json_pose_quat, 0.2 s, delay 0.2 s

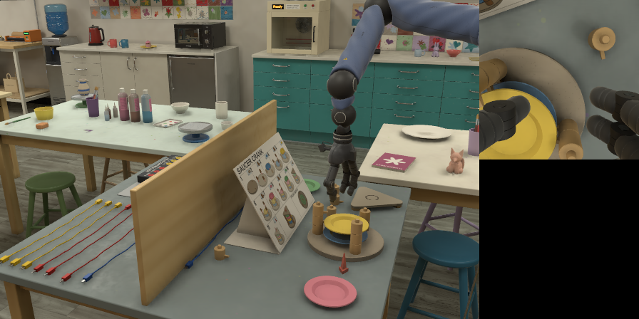R 596 -154 135, -1 -1 -100, -36 -93 1, 56, tips 0 -40 177, 15 39 178, -15 39 178. Base. Camera 312 1338 786, 37 -86 -34, -92 -39 -2
{"arm": {"position": [0.596, -0.154, 0.135], "rotation": [0.003, 0.983, -0.186, -0.002], "gripper": 0.056, "thumb": [0.000, -0.040, 0.177], "index": [0.015, 0.039, 0.178], "middle": [-0.015, 0.039, 0.178]}, "base": [0.000, 0.000, 0.000]}

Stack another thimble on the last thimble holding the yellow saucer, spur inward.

{"arm": {"position": [0.633, -0.225, 0.109], "rotation": [0.000, 0.999, -0.047, 0.000], "thumb": [0.000, -0.039, 0.177], "index": [0.015, 0.038, 0.178]}}
